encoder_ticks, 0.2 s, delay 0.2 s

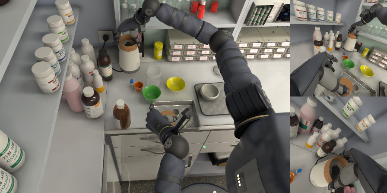R joints 137 100 -118 80 78 -70 -7, 426 -703 217, -2 -9 -100, 97 -25 0, 83, tips 16 -3 125, 21 95 126, 3 95 126, -13 92 122, -28 97 106. L joints 67 -8 -87 104 31 -50 102, 297 -330 181, -37 -66 -66, -83 55 -9, 60, tips 15 5 125, 15 -98 126, 6 -44 74, -10 -41 66, -21 -39 60. Torso joints 712. Camera 403 120 884, -5 -60 -80, -100 6 1
3607,3183,706,2959,2932,1257,1970,83,16,-3,125,21,95,126,3,95,126,-13,92,122,-28,97,106,2812,1961,1057,3232,2395,1479,3206,60,15,5,125,15,-98,126,6,-44,74,-10,-41,66,-21,-39,60,712

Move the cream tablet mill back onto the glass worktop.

3625,3175,662,2860,3071,1277,1722,69,14,31,126,19,78,128,5,78,124,-12,90,123,-28,98,106,2810,1964,1056,3237,2392,1479,3207,60,15,4,125,14,-98,126,6,-44,74,-10,-41,65,-21,-39,60,714
